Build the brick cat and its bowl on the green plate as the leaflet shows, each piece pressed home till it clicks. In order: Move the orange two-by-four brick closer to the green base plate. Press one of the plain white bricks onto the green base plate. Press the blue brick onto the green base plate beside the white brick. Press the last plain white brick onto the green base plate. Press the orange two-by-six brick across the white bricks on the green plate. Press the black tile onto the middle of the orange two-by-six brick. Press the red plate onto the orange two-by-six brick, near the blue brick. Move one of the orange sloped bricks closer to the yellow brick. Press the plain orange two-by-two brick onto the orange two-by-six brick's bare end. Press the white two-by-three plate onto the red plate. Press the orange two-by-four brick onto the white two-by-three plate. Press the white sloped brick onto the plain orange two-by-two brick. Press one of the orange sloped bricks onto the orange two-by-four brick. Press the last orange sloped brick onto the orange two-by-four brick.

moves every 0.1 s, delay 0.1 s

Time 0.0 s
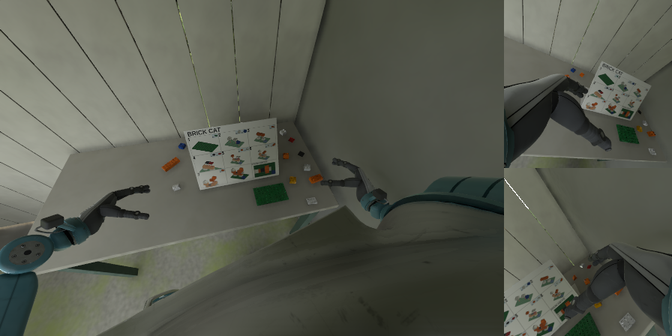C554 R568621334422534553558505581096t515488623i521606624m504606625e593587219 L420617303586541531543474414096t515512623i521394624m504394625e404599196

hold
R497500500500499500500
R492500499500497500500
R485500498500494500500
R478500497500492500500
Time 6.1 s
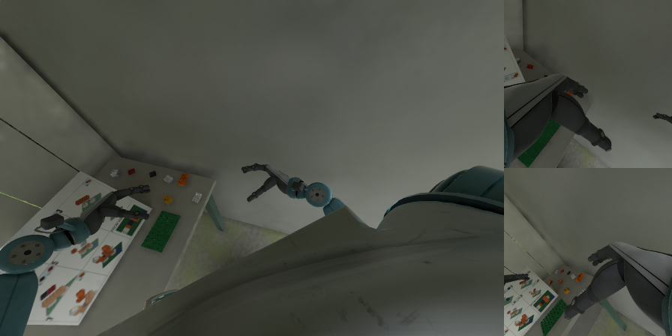C554 R497621322407534483483505598096t515488623i521606624m504606625e587604247 L420617303586541531543474414096t515512623i521394624m504394625e404599196

R500511500e507508505 L500511500e497509499
R500517500e507514505 L500517500e496515499
R500520500e506517505 L500521500e497519499
R500525500e507518506 L500525500e498521500
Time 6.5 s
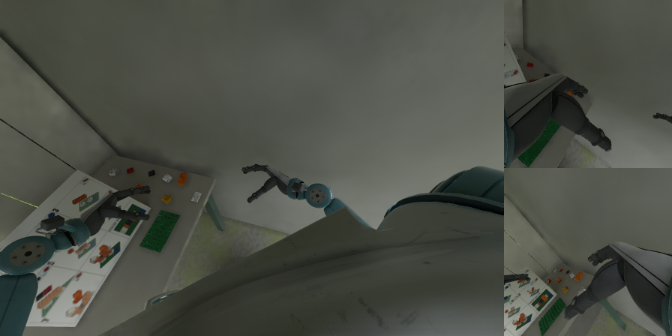C554 R497622321407534483484505599096t515488623i521606624m504606625e589603248 L421617302586541531543474414096t515512623i521394624m504394625e403599195

R500527500e507518507 L500527500e498521500
R500526500e505518506 L500526500e498521500
R500523500e504518504 L500523500e498520500
R500520500e503518503 L500520500e497519500
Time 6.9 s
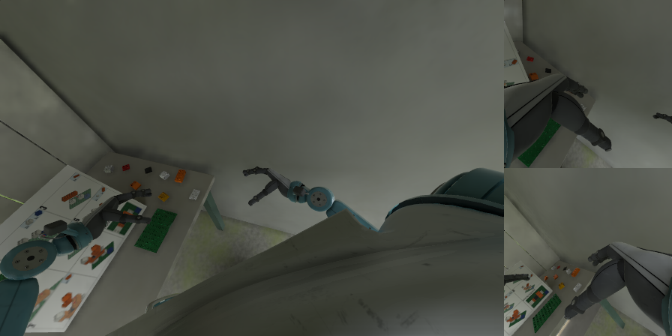C554 R498623319407534483483505598096t515488623i521606624m504606625e593601249 L421619301586541530543474414096t515512623i521394624m504394625e403598193

R500520500e503518503 L500520500e497519500
R500521500e503518504 L500521500e498520500
R500521500e503518503 L500520500e497520500
R500521500e503518503 L500521500e497520500
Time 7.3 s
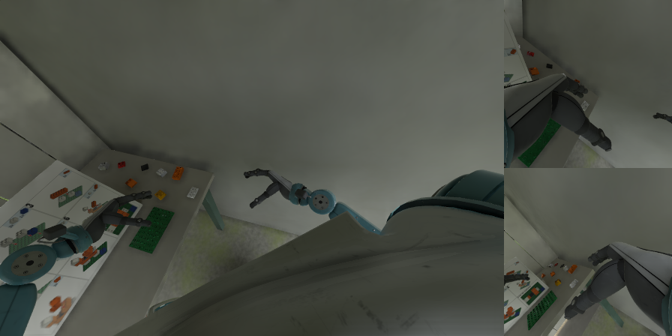C554 R499623318407534483483505598096t515488623i521606624m504606625e595600248 L422619299586541531543474414096t515512623i521394624m504394625e403598191

R500521500e503518504 L500521500e497520500
R500521500e503518504 L500521500e497520500
R500522500e504517505 L499522500e497520500
R500521500e504517505 L499522500e497519500
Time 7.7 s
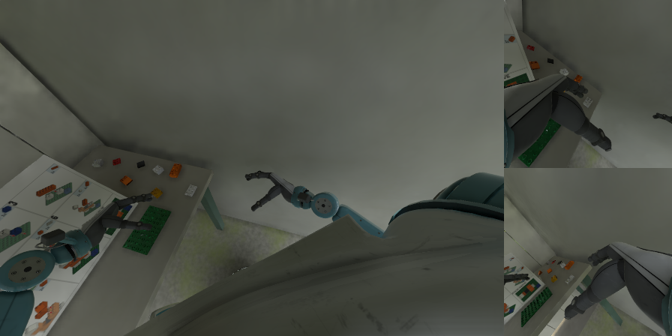C554 R500623315407534483483505598096t515488623i521606624m504606625e598598247 L424618296586541530543474414096t515512623i521394624m504394625e403597188

R500521500e503517505 L500521500e497519500
R500520500e503517504 L501520500e497519500
R500520500e504516505 L500520500e496519500
R500520500e504516506 L500520500e496518500
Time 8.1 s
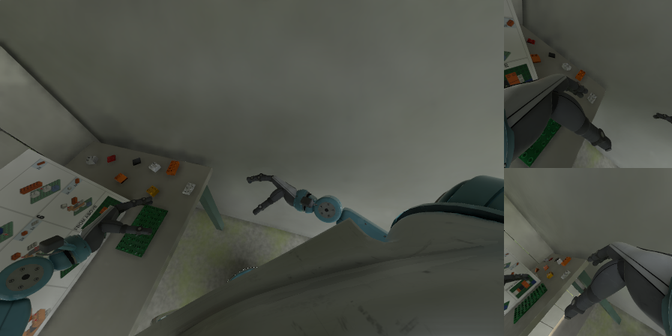C554 R501623312407534483484505599096t515488623i521606624m504606625e601596246 L425618293586541531543474414096t515512623i521394624m504394625e403596185

R500518500e504516505 L500517500e495517500
R500513500e502515502 L500513500e494515499
R500507500e502509502 L500507500e495508499
Re502502503 Le497501500
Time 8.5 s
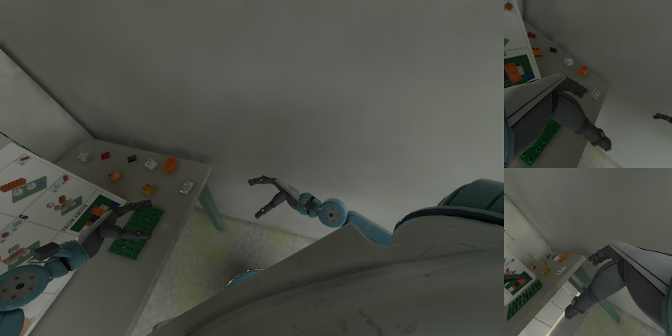C554 R503621309407534483484505599096t515488623i521606624m504606625e604594244 L426617290586541531543474414096t515512623i521394624m504394625e403594182

hold
hold
hold
hold
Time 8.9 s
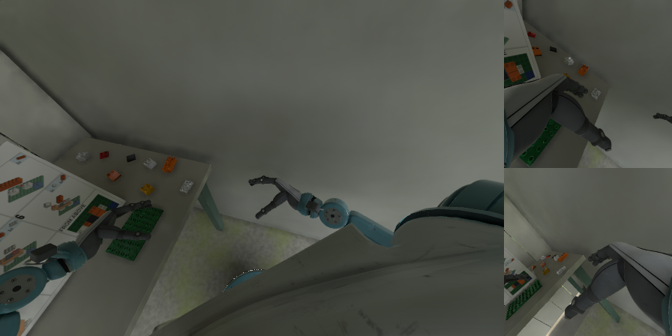C554 R503621308407534483483505598096t515488623i521606624m504606625e604593245 L427616290586541531543474414096t515512623i521394624m504394625e402593181

hold
Li499500500m500513500
Li496500500m500539491
Li495500500m501556468
Li495500500m502547454
Lm502524459
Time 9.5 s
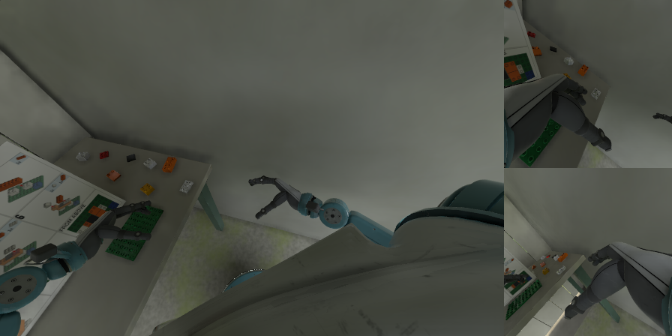C554 R503621309407534483483505598096t515488623i521606624m504606625e604593245 L427616290586541531543474414083t515512623i518394624m504433615e402593181

hold
hold
hold
hold
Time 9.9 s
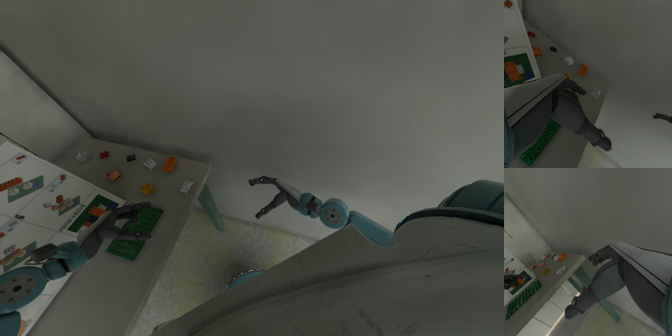C554 R503621309407534483483505598096t515488623i521606624m504606625e604593245 L427616290586541531543474414072t515512623i515395624m506457575e402593181

L500495501t500497501i500509502
L500490504t500492502i500514502
L498489513500497501500t500489501i500516501
L497492522499494503500t500488501i500512500
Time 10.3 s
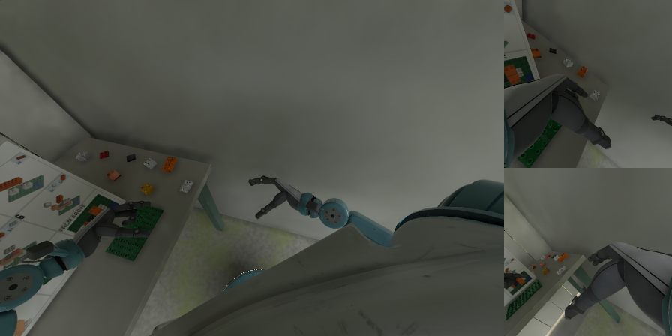C554 R503621309407534483483505598096t515488623i521606624m504606625e604593245 L426613291586541531544474414061t515507624i515406626m506457574e401593182

L497496528498491505500t500490500i500510500
L497500531498488506500t500490500i500505500
L497504532498485507500t500490500i500505500
L497505532497484508500t500498500i500501500
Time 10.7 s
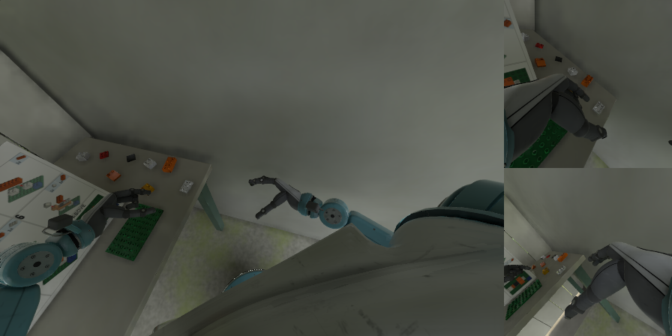C554 R503621309407534483483505598096t515488623i521606624m504606625e604593245 L425613304577548542558476422042t515494625i515417626m506457574e403597191

L497506531497483508500t500493500i501511499m500500499
L496507531497482508500t500501500i500501500m500499500
L497508531497482508500t500498500m500499500
L498508532497483509500i500499500m500500501
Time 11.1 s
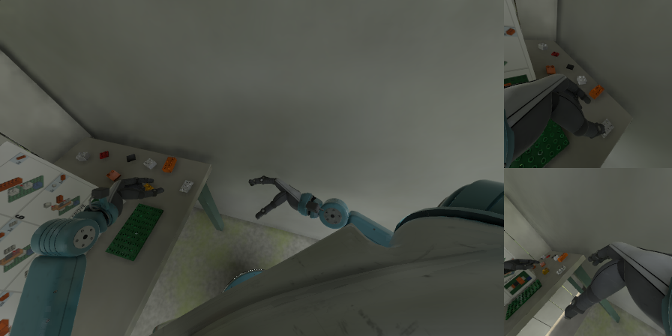C554 R503621309407534483483505599096t515488623i521606624m504606625e604594245 L423616318559558557578480440035t515489625i515422625m506456574e414605204

L498510532497483509500t500497500i500499500e530508535
L498510531497483509500e520502534
L498511531497483508500e510497534
L498511531497483508500e506493535
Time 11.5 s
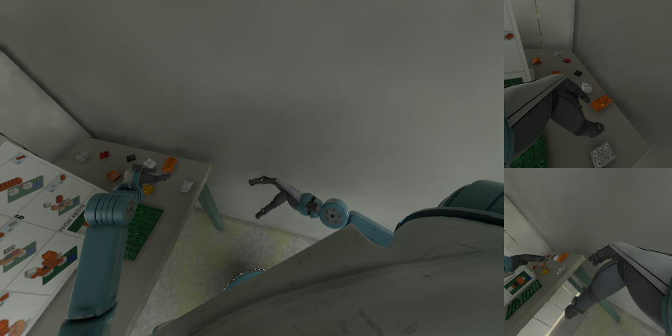C554 R503621308407534483483505599096t515488623i521606624m504606625e604593245 L421620332536567566592488462034t515488625i515420625m506456575e425608219

L498512530498484508500e504490536
L498512528498486507500e502487534
L498512523498489506500e500487530
L499511518499492504500e500489523
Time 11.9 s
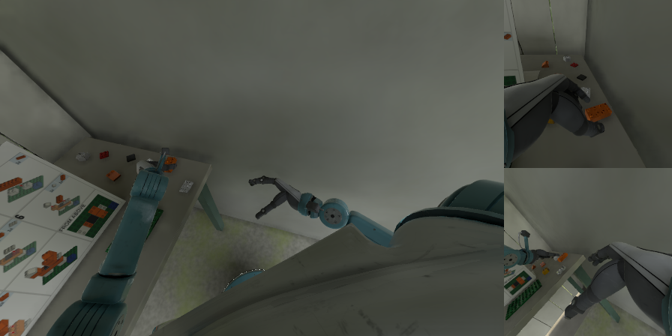C554 R503621308407534483484505599096t515488623i521606624m504606625e604594245 L419625344514571569599497483034t515487625i515420625m506456575e427604234

L499510511499496502500e501493514
L499508505e502497506
L500505502500500500500e501499502
hold
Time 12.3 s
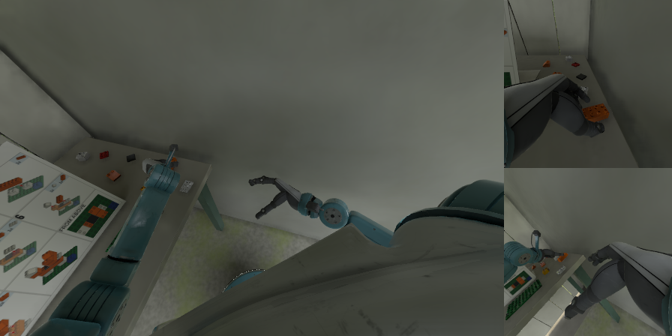C554 R503621308407534483483505598096t515488623i521606624m504606625e604593245 L419629349508573568599500489034t515487625i515420625m506456575e427601241

hold
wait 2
L498501501
L496503503
L495505506
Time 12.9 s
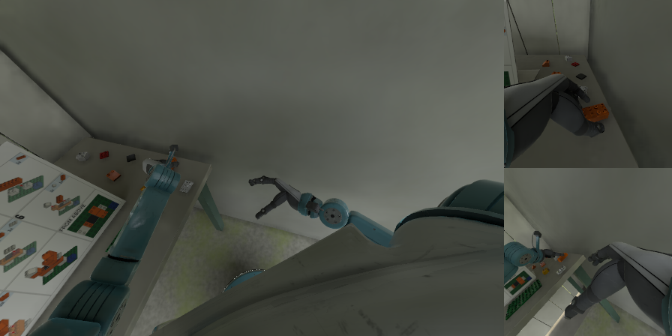C554 R503621309407534483483505598096t515488623i521606624m504606625e604593245 L418630349508572568599500489034t515487625i515420625m506456575e427601241

L495508506500501500500
L496509505
L497509503
L499508501
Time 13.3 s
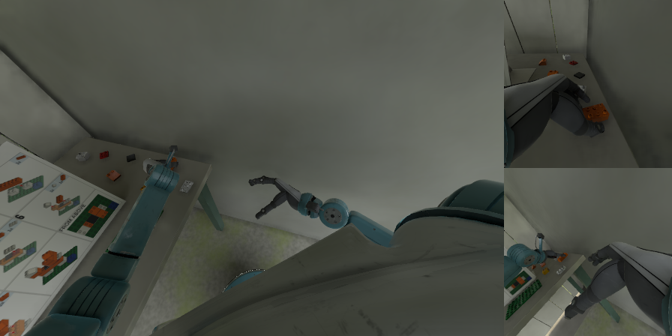C554 R503621309407534483483505598096t515488623i521606624m504606625e604593245 L416633351508573568599500488034t515487625i515420625m506456575e427600243

L500505500
L500503500
hold
hold
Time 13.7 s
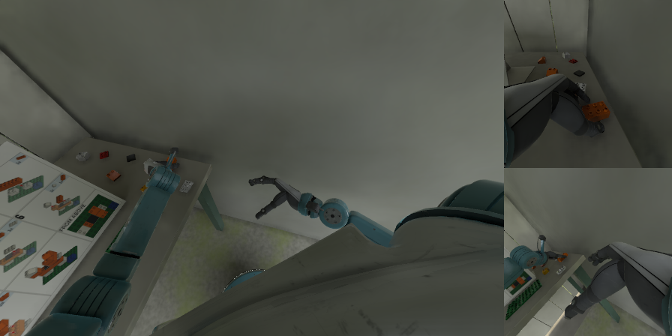C554 R503621308407534483483505598096t515488623i521606624m504606625e604593245 L416635352508573568599500488034t515487625i515420625m506456575e428600243

hold
Lt500496500i500505500
hold
Lt500496500i500505500
Lt500496500i500505500
Lt500495500i500505500
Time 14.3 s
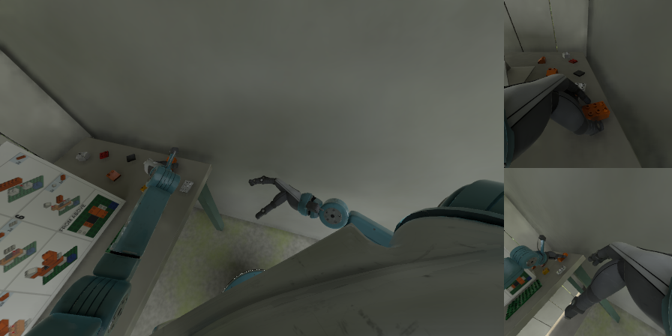C554 R503621308407534483483505598096t515488623i521606624m504606625e604593245 L416635352508572568599500488029t516484625i515424625m506456575e428600243

Lt500495500i500505500
Lt500495500i500505500
Lt500494500i500505500
Lt499494500i499505500
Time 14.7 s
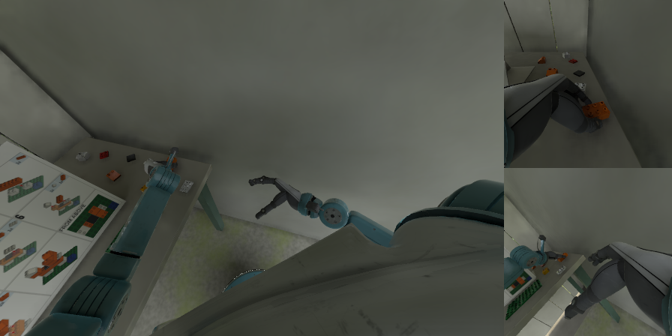C554 R503621308407534483483505598096t515488623i521606624m504606625e604593245 L416635352508572568599500488020t516479625i515430626m506456575e428600243

Lt499497500
Lt500491498i501509498m500500498
Lt501482494i503517494m500500497
Lt502475492i504524491m500500497
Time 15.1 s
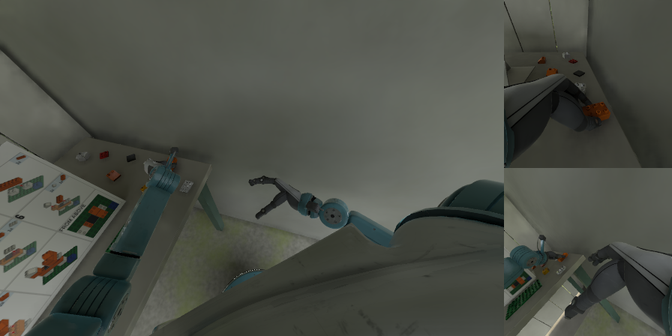C554 R503621308407534483483505598096t515488623i521606624m504606625e604593245 L416635352508572568599500488015t515475625i515433626m506456574e428600243

Lm500500497
Lt502475492i504523492m500500497
Lm500500497
Lm500500497
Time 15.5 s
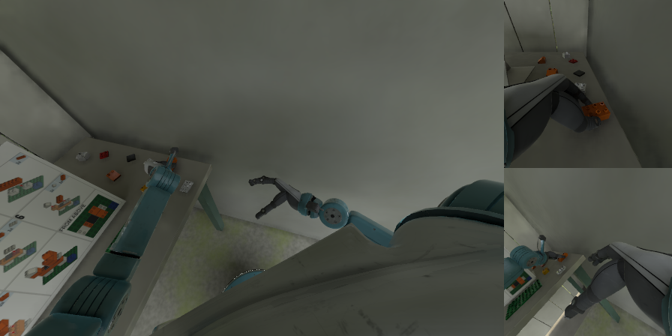C554 R503621308407534483483505598096t515488623i521606624m504606625e604593245 L416635352508573568599500488014t515474624i516434625m507456570e428600243

hold
Lm500500497
L500497500
L500491499t503476493m500500497
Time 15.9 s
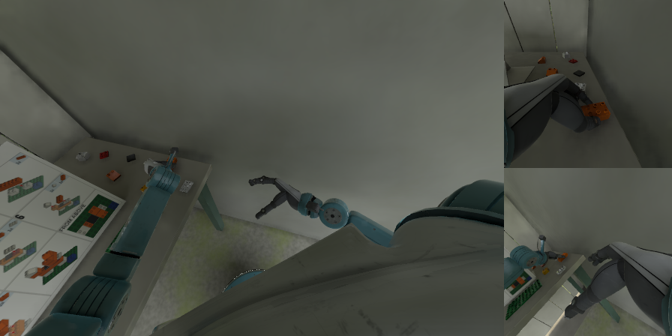C554 R503621308407534483483505598096t515488623i521606624m504606625e604593245 L416635352508573568599500488014t515474624i517434625m507456567e428600243

L499486494500501500500
L498483485m500499498
L497483474500502501500e484507476
L497486463500503500500e476507466
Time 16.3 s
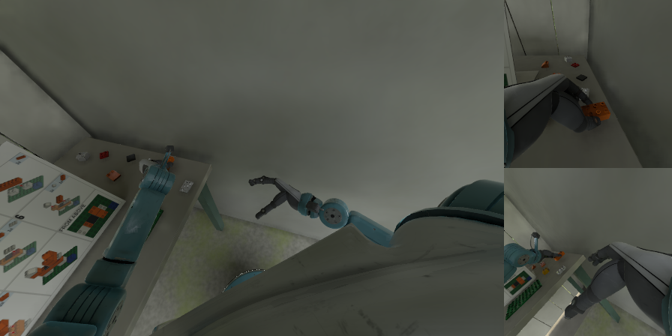C554 R503621308407534483483505598096t515488623i521606624m504606625e604593245 L416629347509572568599500487014t515474624i517434625m507456564e426601240

L497491454500504500500e475508458
L496495449500504500500e477507452
L495498447500505500500t504476492m500500499e478503448
L495499447500506500500e478497446
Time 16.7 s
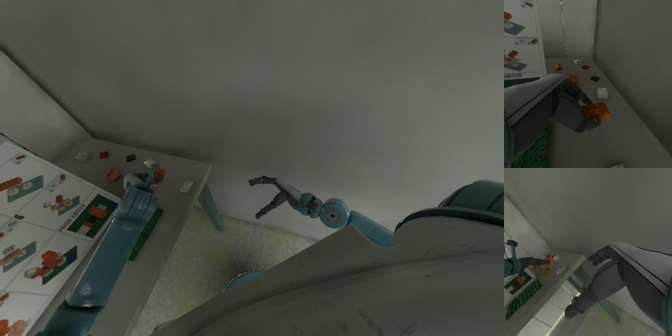C554 R503621308407534483483505598096t515488623i521606624m504606625e604593245 L414625327513572568598500481015t515474624i517434625m507455564e416604223

L495500448500507500500
L495502448500508500500
L495503447499508500500
L495503447499508500500e475470444
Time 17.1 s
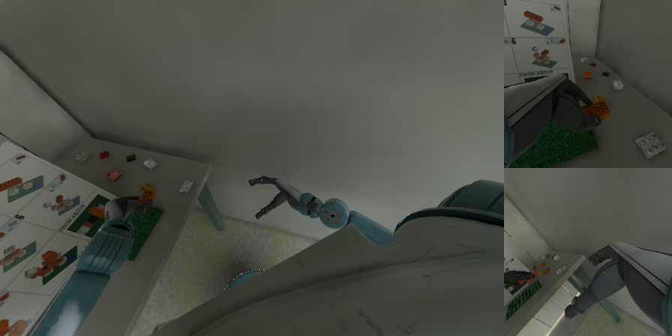C554 R503621308407534483483505598096t515488623i521606624m504606625e604593245 L413625304520572566596501471014t516474624i517434625m507455563e407601199

L495503448500508499500e474462447
L495504448500508499500e477456450
L495505448500508500500e482451454
L495505449500507500500e485448460
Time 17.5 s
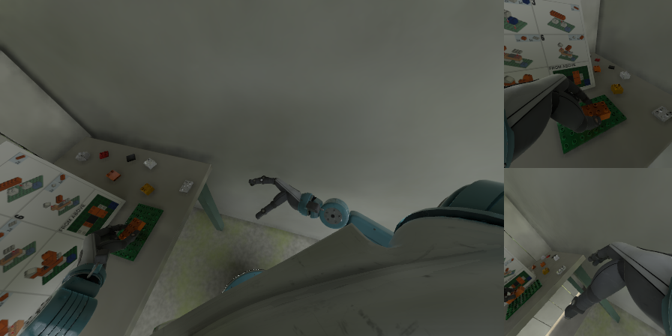C554 R503620308407534483483505598096t515488623i521606624m504606625e604593245 L411626282528573563592500460014t516474624i517434625m507455563e397586176

L496506451500506500500e489450467
L497507454500505500500e494455473
L498507458499505500500e502464476
L498508463499504500500e514478473
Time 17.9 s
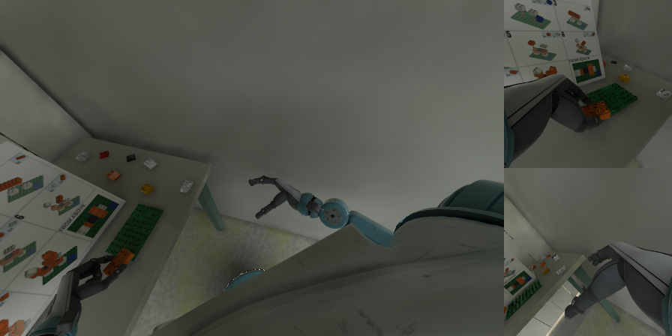C554 R503621308407534483483505598096t515488623i521606624m504606625e604594245 L409629261533572561588500452014t516474624i517434625m507455563e392565161

L498508469500503500500e526491470
L497507474500502500500e531498472
L498507481e526501479
L499508488e519505488
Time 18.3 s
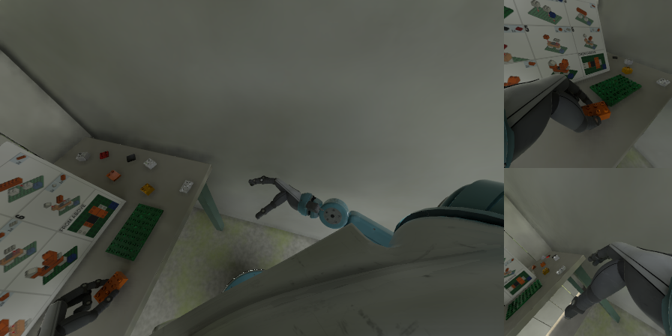C554 R503621309407534483483505598096t515488623i521606624m504606625e604593245 L408632249536572559585500448014t516474624i517434625m507455563e401558149

L499508494e512506494
L500506498e506506499
L500504500t504476493e502504500
Le501502500
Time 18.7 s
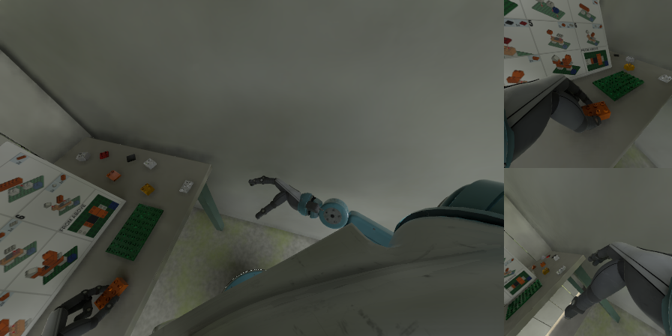C554 R503621309407534483483505598096t515488623i521606624m504606625e604593245 L408634247536572559585500448014t516474624i517434625m507455563e407560146

L500502500
hold
hold
hold
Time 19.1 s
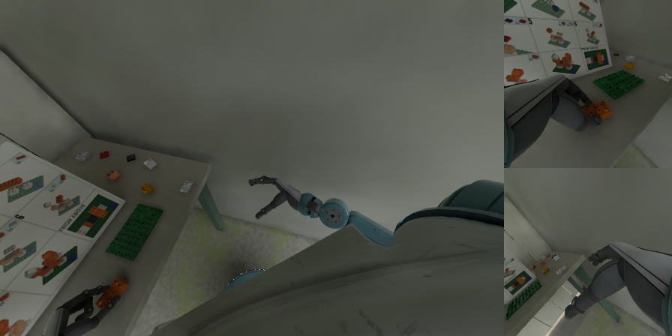C554 R503621308407534483483505598096t515488623i521606624m504606625e604593245 L408635247536572559585500448015t518474625i517434625m507455563e407561146

Lt501488497i501512497
L500499500t499500500i500501500
Lt500501500i500499500
Lt500501500i500499500
Lt500501500i500498500
Lt500502500i500498500
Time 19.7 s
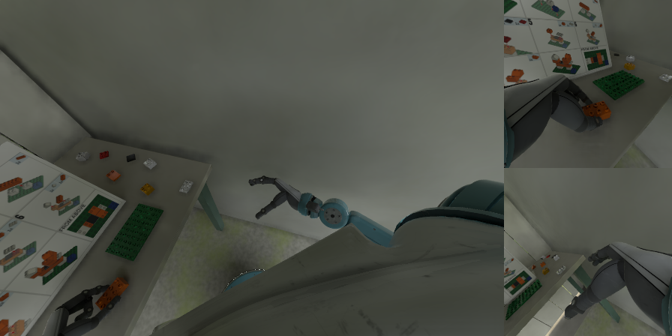C554 R503621308407534483483505598096t515488623i521606624m504606625e604593245 L408635247536572559585500448018t518476625i516432626m507455563e407561146

Lt499509499i500491499m500501504
Lt498511500i499489500m500502507
Lt498508500i499491500m500501509
hold
